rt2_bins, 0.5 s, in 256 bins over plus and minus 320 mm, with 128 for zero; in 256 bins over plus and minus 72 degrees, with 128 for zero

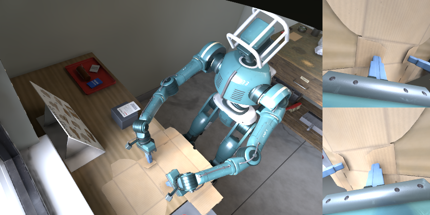R 621 -7 873, -1 44 -90, 1 -90 -44, 0. L 622 146 873, -1 -45 -89, 1 -89 45, 0. Base. Camera 1053 438 1957, -48 -47 -74, -77 62 11

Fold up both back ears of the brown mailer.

0 126 130 149 114 123 142 162 127 126 148 142 123 113 255 128 128 128
